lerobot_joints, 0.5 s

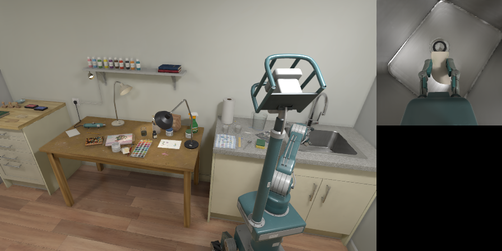R joints 46 57 63 125 -26 73, 516 -610 887, 19 -71 -67, -97 -26 1, 29. Base. Camera -709 665 1806, 87 -18 -47, -19 -98 1
{"j1.pos": 45.5, "j2.pos": 57.4, "j3.pos": 63.2, "j4.pos": 124.5, "j5.pos": -26.5, "j6.pos": 72.8, "grip.pos": 41, "forward.pos": 0.0, "left.pos": 0.0, "turn_left.pos": 0.0}

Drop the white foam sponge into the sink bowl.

{"j1.pos": 45.5, "j2.pos": 57.7, "j3.pos": 63.1, "j4.pos": 124.3, "j5.pos": -26.4, "j6.pos": 73.0, "grip.pos": 78, "forward.pos": -0.2, "left.pos": 0.1, "turn_left.pos": 0.0}
